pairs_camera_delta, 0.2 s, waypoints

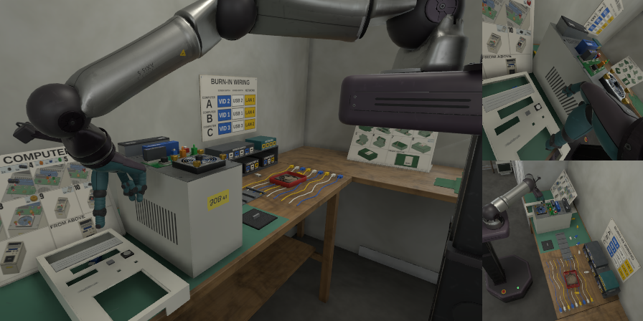R -249 97 537, 0 96 28, 18 -27 95, 96, tips 15 -12 123, 24 106 124, 6 106 125, -10 40 66, -21 39 59. Base. Camera 422, 0 -97 -26

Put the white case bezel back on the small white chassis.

position x=-17 y=+41 z=+4 rotation rx=+0.3 ry=-26.7 rz=-6.7 thumb thumb_x=+0 thumb_y=+0 thumb_z=+0 index index_x=+0 index_y=+0 index_z=+0 middle middle_x=+0 middle_y=+0 middle_z=+0 ring ring_x=+0 ring_y=+0 ring_z=+0 little little_x=+0 little_y=+0 little_z=+0 | base forward=+0 left=+0 turn_left=+0.0
